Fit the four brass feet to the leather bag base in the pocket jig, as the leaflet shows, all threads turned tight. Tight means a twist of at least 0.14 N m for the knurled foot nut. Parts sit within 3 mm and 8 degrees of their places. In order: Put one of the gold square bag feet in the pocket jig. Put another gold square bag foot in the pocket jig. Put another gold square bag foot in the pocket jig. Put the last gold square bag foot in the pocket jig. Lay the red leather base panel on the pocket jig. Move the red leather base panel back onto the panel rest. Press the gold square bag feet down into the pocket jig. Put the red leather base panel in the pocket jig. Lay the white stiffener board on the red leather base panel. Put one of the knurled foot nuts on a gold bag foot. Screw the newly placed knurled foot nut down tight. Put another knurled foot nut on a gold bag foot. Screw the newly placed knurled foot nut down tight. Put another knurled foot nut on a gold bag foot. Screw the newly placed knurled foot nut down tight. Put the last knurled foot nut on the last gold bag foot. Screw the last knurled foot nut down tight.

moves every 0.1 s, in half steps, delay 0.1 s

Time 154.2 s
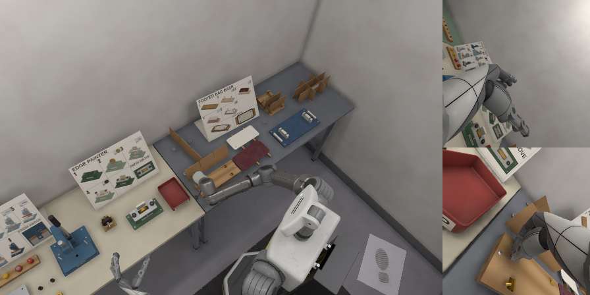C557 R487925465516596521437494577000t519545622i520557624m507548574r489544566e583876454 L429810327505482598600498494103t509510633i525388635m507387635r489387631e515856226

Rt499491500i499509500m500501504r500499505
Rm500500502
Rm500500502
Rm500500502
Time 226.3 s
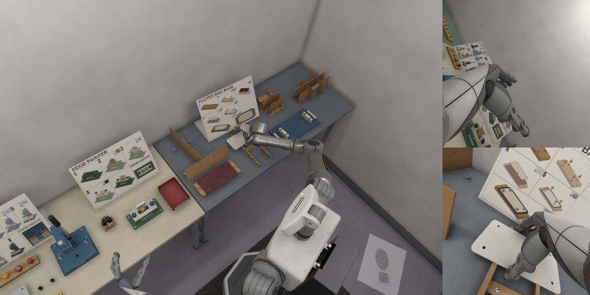C557 R551926548489599494439498579095t509495634i524606636m507605635r489605631e640853480 L430809328505483598600498494103t509510633i525388635m507387635r489387631e515856225

Rt501514502i500494501m500500501r500499500
Rt500514502i500494501m500497500r500498500
Rt500512501m500496500r500497501
Rt500511501i500493501m500495500r500496501
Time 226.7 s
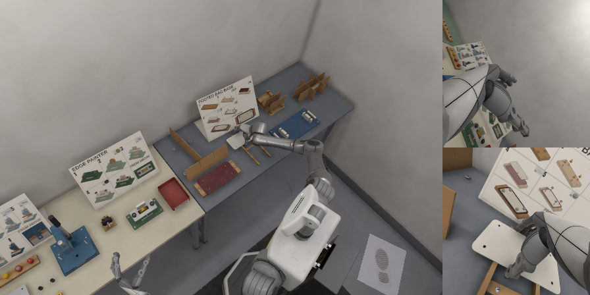C557 R551926548489599494439498579092t510498634i525606636m506606636r488605631e640853480 L430809328505483598600498494103t509510633i525388635m507387635r489387631e515856225

Rt500511501m500496500
Rt500512501i500494501r500497500
Rt500512501
Rt500514501
R502500501498498499500t500515501i499493501m500496500r500496501
R502500501496498499500t500515501
Rt500515501
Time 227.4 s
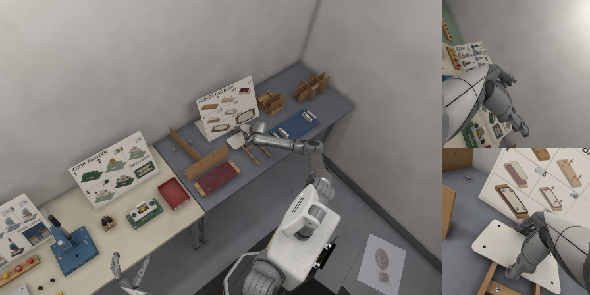C557 R551926548489599494439498579092t510497634i525605636m506605635r488605631e640852480 L430809328505483598600498494103t509510633i525388635m507387635r489387631e515856225

R501500498498500499500t500515501i500493501r501497500
Rt500515501
Rt500515501
Rt502514502m500493500r500495500
Rr499493501
hold
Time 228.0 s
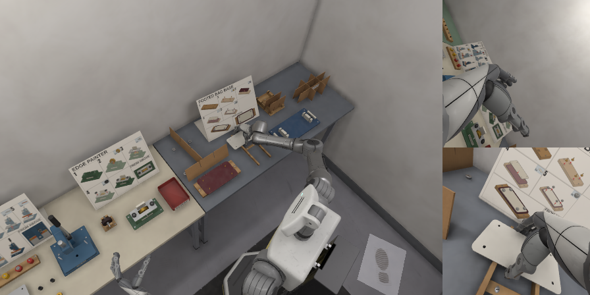C557 R551926548490599492438500579092t510497634i525605636m506605635r489605631e639852480 L430809328505483598600498494103t509510633i525388635m507387635r489387631e515856225

Rt502515502m500495500r499493501
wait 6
R503496499
R503492499
R501488498
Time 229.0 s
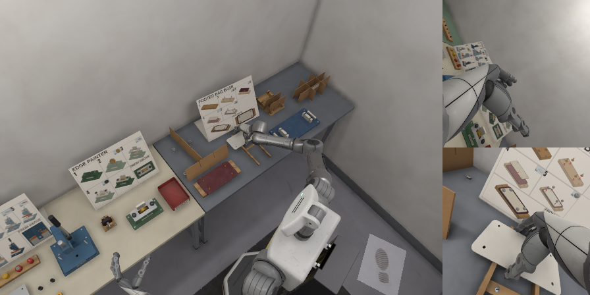C557 R551925548490599492438500579092t510496634i525604636m506604635r488603631e640852481 L430810328505483598600498494103t509510633i525388635m507387635r489387631e515856225

R501486498
hold
R502494501
hold
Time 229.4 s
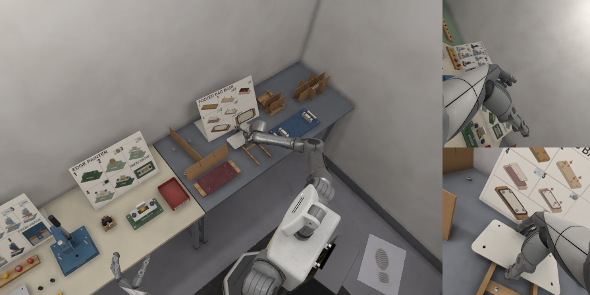C557 R551924548490599492438500579092t510496634i525604636m506604635r488603631e640851481 L430809328505483598600498494103t509510633i525388635m507387635r489387631e515856225

hold
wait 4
R504488495
R507478492
R512468483
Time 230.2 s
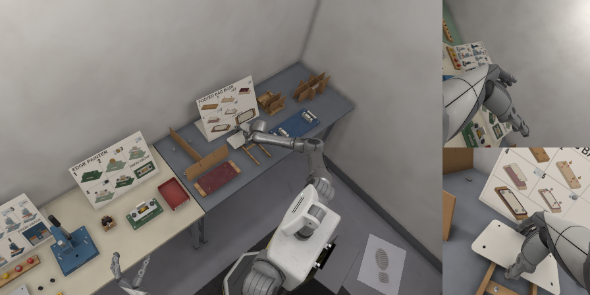C557 R551923548490599492438500579092t510496634i525604636m506604635r488603631e641850481 L430810328505483598600498494103t509510633i525388635m507387635r489387631e515856225

R517466474
R525466460
R533470444
R542476430
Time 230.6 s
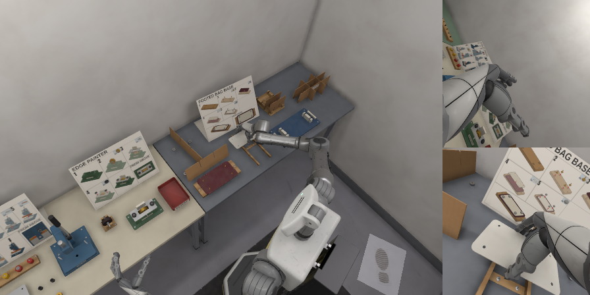C557 R553917544490599492438500579092t510496634i525604636m506604635r488603631e648847480 L430809328505483598600498494103t509510633i525388635m507387635r489387631e515856225

R543480420500500500500
R536484411500498500500e560486481
R520488407500498500500e545494482
R495492407
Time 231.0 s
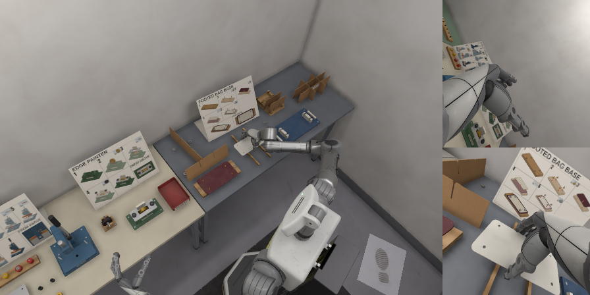C557 R561912526490599493438499579092t510496634i525604636m506604635r488603631e663844476 L430809328505482598600498494103t509510633i525388635m507387635r489387631e515856225

R470494411
R448498418
R434498428501498498500
R426498434
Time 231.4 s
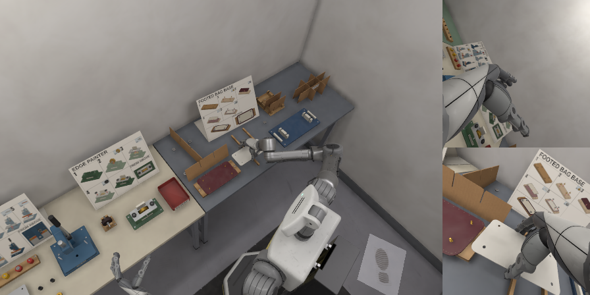C557 R557911510490599494438499579092t510496634i525604636m506604635r488603631e663850472 L430809328505483598600498494103t509510633i525388635m507387635r489387631e515856226

R427498436
R427498436e429544496
R427498436e426542493
R426498434e423542490
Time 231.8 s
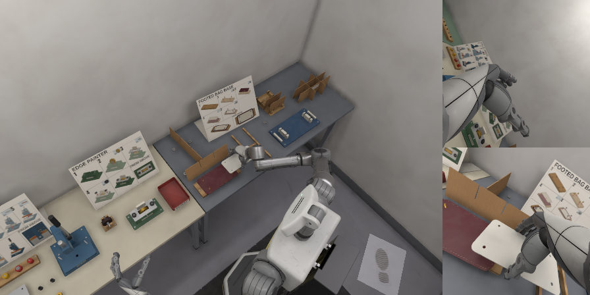C557 R539911495491599494438499578092t510496634i525604636m506604635r488603631e649861472 L430810328505483598600498494103t509510633i525388635m507387635r489387631e515856226

R427498436e422540487
R430500439e422536485
R433500443e425530484
R440502447502498501500e432526482
